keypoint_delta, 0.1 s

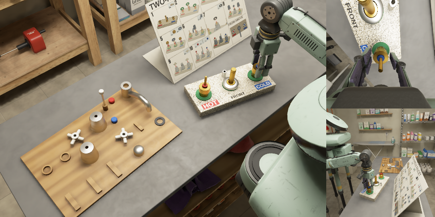R 320 861 822, 0 100 0, -20 0 98, 49. Base. Camera 943, -1 80 60, 100 1 0

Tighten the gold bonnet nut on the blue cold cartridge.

R500500500516500529484500471 B500500500
